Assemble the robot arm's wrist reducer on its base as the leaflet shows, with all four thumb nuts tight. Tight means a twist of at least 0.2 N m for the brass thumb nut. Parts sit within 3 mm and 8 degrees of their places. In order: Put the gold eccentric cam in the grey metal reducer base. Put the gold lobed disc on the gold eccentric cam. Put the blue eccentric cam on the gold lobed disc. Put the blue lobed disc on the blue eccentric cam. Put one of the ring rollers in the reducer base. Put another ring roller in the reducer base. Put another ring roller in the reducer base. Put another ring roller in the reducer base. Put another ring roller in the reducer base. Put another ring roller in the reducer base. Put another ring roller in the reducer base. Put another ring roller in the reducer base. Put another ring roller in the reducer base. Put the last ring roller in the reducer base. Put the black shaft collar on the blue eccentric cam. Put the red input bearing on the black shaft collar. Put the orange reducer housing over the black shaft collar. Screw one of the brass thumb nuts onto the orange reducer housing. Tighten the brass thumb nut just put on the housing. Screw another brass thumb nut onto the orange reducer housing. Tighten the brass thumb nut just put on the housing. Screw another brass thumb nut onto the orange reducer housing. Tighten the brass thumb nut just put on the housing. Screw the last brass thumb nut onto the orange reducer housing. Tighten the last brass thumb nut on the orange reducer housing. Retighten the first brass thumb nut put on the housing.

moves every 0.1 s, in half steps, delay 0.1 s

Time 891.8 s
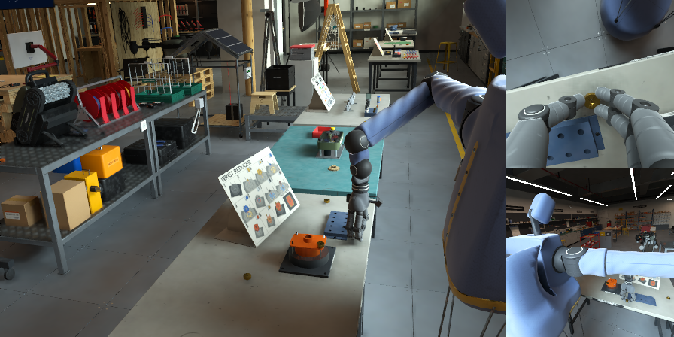C519 R591706643500600500444500417014t500481676i515518677m485518677e674580698

R501470497
R501482497
hold
hold
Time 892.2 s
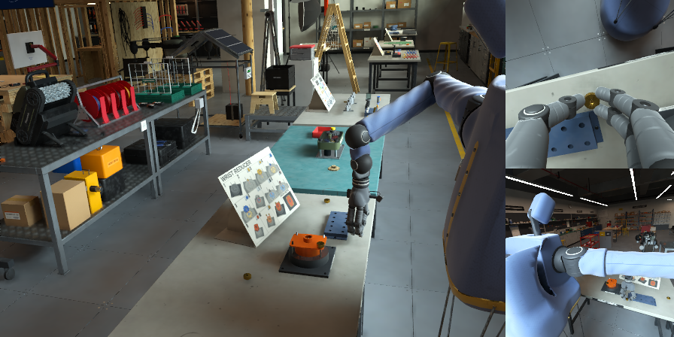C519 R591701643500600500444500417014t500481676i515518677m485518677e676580698

R496476496500490500500
R487452493500474500500
R476442488500450500500
R465448484500428500500
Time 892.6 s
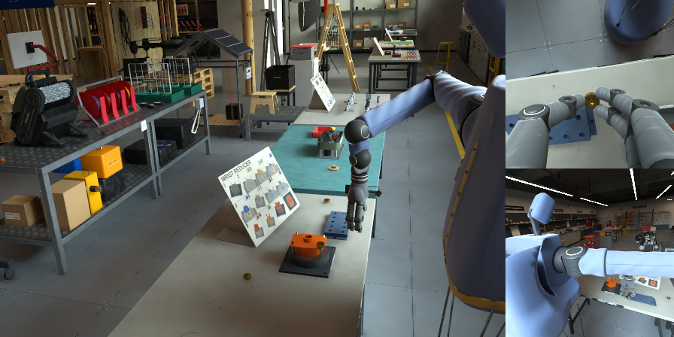C519 R589695642499600500456500410014t500481676i515518677m485518677e676579698

R458456483502414499500e454478503
R453464481502410499500e445476503
R453470481502408499500e445478501
R454474481500406500500e450486498
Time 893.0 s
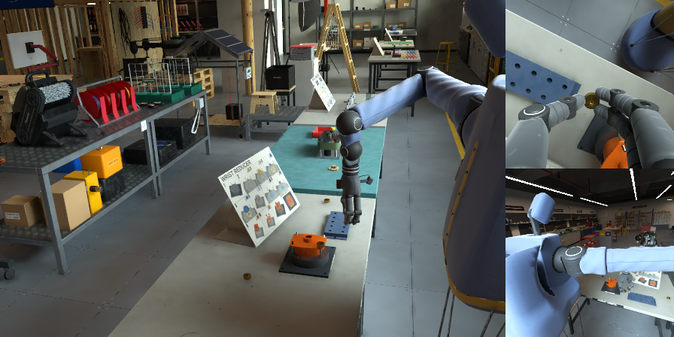C519 R581687639500600500509500400014t500481676i515518677m485518677e666574698

R454478481500406500500e453484499
R454482481500408500500e453484499
R454484481501408502500e453482497
R454486481501408502500
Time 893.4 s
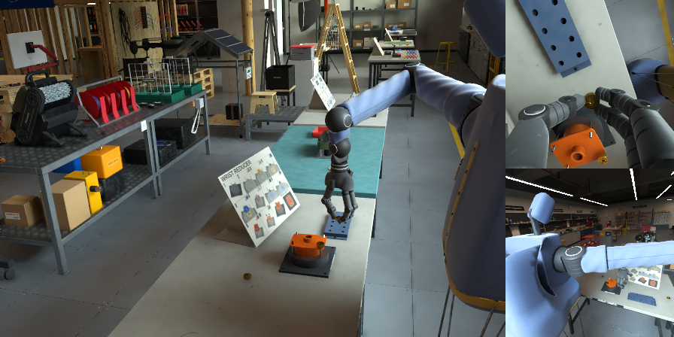C519 R569683635500600499577500436014t500481676i515518677m485518677e653570698

R454488481501408502500
R454488481500406500500
R454490481501406502500e453486490
R453492481501406502500e453484490
